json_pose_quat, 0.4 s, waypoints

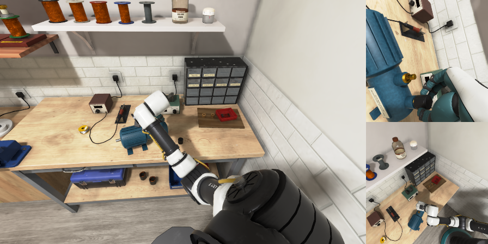R 534 -399 962, -2 -42 -91, 100 -8 2, 20, tips 14 29 124, 24 64 125, 6 62 125, -10 43 56, -22 41 51. Base. Head -46 42. Camera 64 -63 1465, 50 -53 -68, -72 -70 2
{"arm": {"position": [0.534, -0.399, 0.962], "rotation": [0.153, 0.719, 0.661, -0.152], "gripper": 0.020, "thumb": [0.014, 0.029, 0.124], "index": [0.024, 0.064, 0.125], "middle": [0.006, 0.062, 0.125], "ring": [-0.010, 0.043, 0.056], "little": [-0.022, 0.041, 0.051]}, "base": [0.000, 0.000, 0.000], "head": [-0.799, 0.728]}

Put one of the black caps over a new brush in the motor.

{"arm": {"position": [0.534, -0.398, 0.966], "rotation": [0.145, 0.751, 0.624, -0.160], "gripper": 0.005, "thumb": [0.018, 0.046, 0.119], "index": [0.023, 0.055, 0.122], "middle": [0.006, 0.054, 0.122], "ring": [-0.011, 0.043, 0.056], "little": [-0.021, 0.041, 0.051]}}
